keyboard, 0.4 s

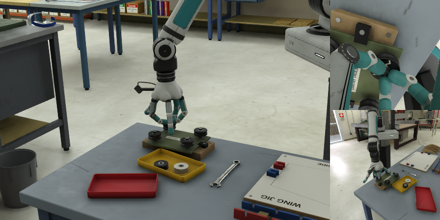R -10 632 1568, 3 100 -4, 93 -1 36, 9, tips 0 -12 132, 113 -37 129, 7 10 132, -7 10 132, -110 -36 130. Base. Camera 690, -1 35 94, 100 4 0

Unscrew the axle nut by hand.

> k1 q41 j2 x9
